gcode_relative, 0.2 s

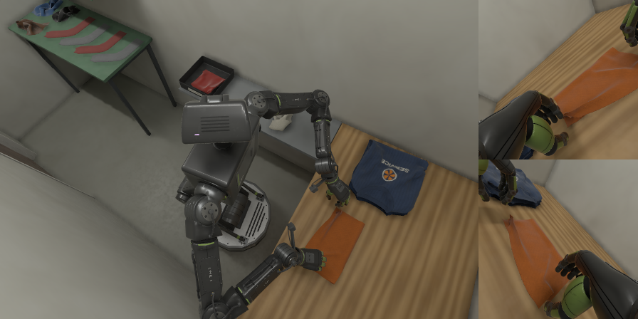R 450 -169 93, 7 7 -99, 96 28 9, 56, tips 15 11 124, 21 82 125, 4 82 126, -13 82 122, -28 85 109. L 488 96 97, 7 -5 -100, -95 31 -9, 25, tips 15 -27 124, 21 -67 125, 4 -67 125, -12 -67 122, -28 -68 109. Base. Camera 251 -325 1170, -21 38 -90, 92 39 -4

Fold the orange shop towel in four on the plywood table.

T1 G91 G1 X4.9 Y0.3 Z-3.0 A-0.6 B0.0 C5.4 S56.0
T2 G91 G1 X0.0 Y0.0 Z0.0 A0.0 B0.0 C0.0 S24.4
